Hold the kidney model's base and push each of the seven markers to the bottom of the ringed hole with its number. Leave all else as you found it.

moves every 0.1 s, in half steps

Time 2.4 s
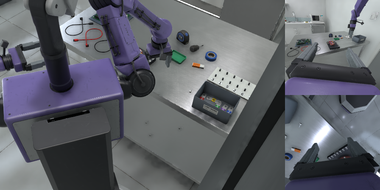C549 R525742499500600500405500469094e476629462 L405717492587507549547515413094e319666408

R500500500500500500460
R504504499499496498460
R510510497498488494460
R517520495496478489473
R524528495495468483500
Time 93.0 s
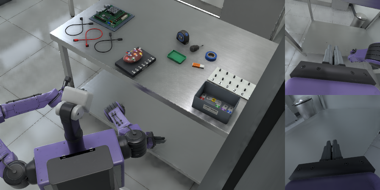C549 R551912510590536524522509403008e475814489 L434807518554553566577501436009e334773437

R500446500e498446501 L500446500e500448500
R500436500e496438501 L500436500e499440498
R500436500e496438501 L502436499e500440500
R500438500e498440501 L502438499e500442500
R500440500e500442500 L500442500e500442500
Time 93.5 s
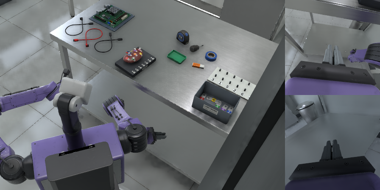C549 R551900510590536524522509403008e475801489 L435796518554553566577501436009e334761437

R500442500e500444500 L500442500e500442500
R500444500e500444500 L500444500e499444498
R500448500e500448500 L500448500e500448500
R500450500e502450499 L500450500e500450500
R500448500e502448499 L500448500e500448500
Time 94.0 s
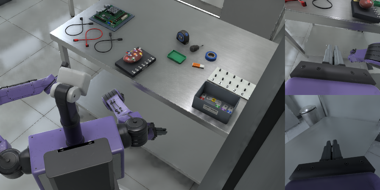C549 R551887510590536524522509403008e475789489 L434783518554553566577501436009e334749437

R500444500e500446500 L500444500e500444500
R500446500e500446500 L499446498e499446498
R500448500e500448500 L500448500e500448500
R500448500e500448500 L500448500e500448500
R500448500e502450499 L500448500e500448500
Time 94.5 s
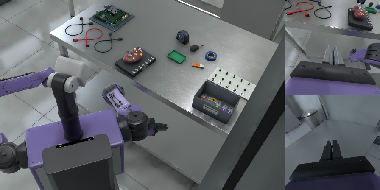C549 R551877510590536524522509403008e475778489 L434773518554553566577501436009e334738437

R500446500e502448499 L500446500e500446500
R499444498e500444500 L499444498e500444500
R500444500e500444500 L500444500e500444500
R500446500e500446500 L500446500e500446500
R500446500e500446500 L500446500e500446500
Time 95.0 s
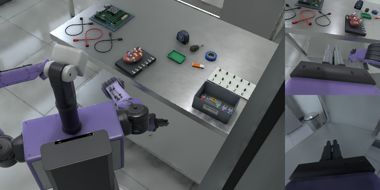C549 R551864510590536524522509403008e475766489 L434760518554553566577501436009e334726437

R500446500e500448500 L500446500e500446500
R500444500e500446500 L500444500e500446500
R500444500e500446500 L500444500e500446500
R500446500e500446500 L500446500e500446500
R500450500e502450499 L500450500e500448500
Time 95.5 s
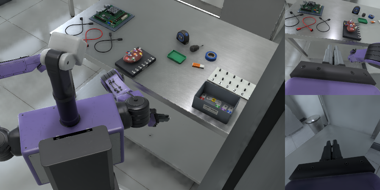C549 R551853510590536524522509403008e475755489 L434748518554553566577501436009e334715437

R500458500e506458498 L500458500e500452500
R500468500e506468498 L500468500e498462501
R500480500e504480499 L500480500e498476501
hold
hold
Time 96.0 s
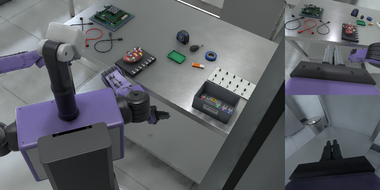C549 R551847510590536524522509403008e476748489 L434743518554553565577501436009e334707437

hold
R476492491498504507500
R450486482496508516500
R413478470496514526500
R390472463494520533500e475400514
R372470458493522538500e481386512
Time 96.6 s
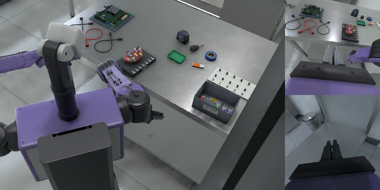C549 R539845506586547517515509402008e471738490 L434743518554553566577501436009e334707437

R368468457493524540500e493384511 Le500498500
R365468456492524542500e500390506
R365466456492524542500e512392505
R363464456492524542500e522402504
R364462458493522544500e532410503
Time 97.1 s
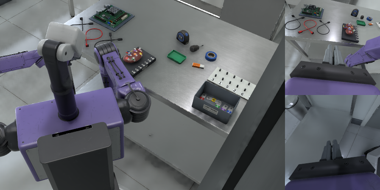C549 R513838498572569503498507400008e470715491 L434743518554553566577501436009e334707437

R367458463493522544500
R372452470491520547500
R379444481491518547500
R386438489491516547500
R398428500494512548500e596428498
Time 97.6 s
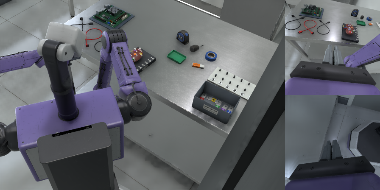C549 R484827491543590489482497402008e480696491 L434743518554553566577501436009e334707437

R407420510494510548500
R420410525494506550500
R431402536494504550500
R446394548496500549500
R459386559498498549500
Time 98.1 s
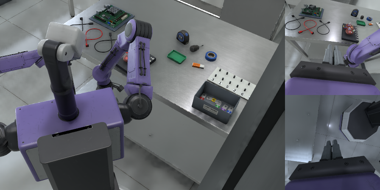C549 R467808496508598485480487403008e506684488 L434743518554553566577501436009e334707437

R475382568500496546500
R487380575501494546500e650510458 L504500499
R499382578503492543500 L520506504
R508384581503490543500 L541514512499502498500
R517386583505490542500 L570524523499504498500
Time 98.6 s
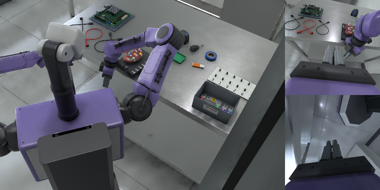C549 R464783511477596486490483402008e535685479 L437744519554553565577501436009e336708439

R526386584505490542500 L592530528501504498500
R536390583507492544500 L606536532502504499500
R544394583508496546500 L612536532502504499500
R558404580510500547500 L614538532501504498500
R572414576512504546500 L614538532501504498500
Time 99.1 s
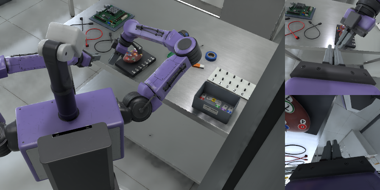C549 R472760529448585489500487401008e552695472 L459751525557552564574500433009e353712452

R590436569514508546500 L614538532501504498500
R606454559516512545500 L610536531503504497500
R622478548517518541500 L596530527503504497500
R629494540516522539500 L575524521
R631506533515522535500 L543514512
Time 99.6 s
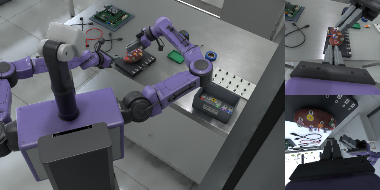C549 R494751541424565505493498400008e566713460 L480758532560550562572499431009e373719460

R624512529514522533500
R597520524512518526500
R566530517508514519500e508548472 L499500502
R531528511504508511500
R511522507
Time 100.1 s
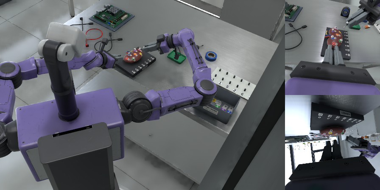C549 R513755546415549519480503402008e570729452 L483759532560550563572499431009e376720460

R501510504501502502500
R498504501
hold
hold
R500500500
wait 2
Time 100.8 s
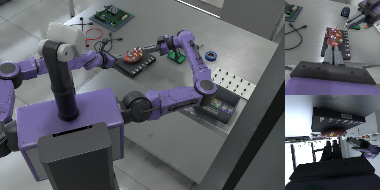C549 R513756546414548520480504402008e570729452 L483759532560550563572499431009e376720460

R494512502 L503512503
R490524503 L508528506
R489526504 L511540509
R490520503 L512544511
L507536508
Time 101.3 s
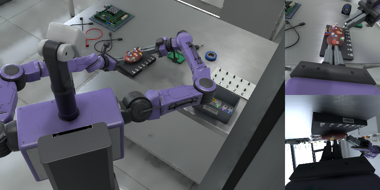C549 R511760547414548519480503402008e570728453 L485766534560550562572499431009e378724460

L504528505
L501518502
L500514500
L500510500
hold
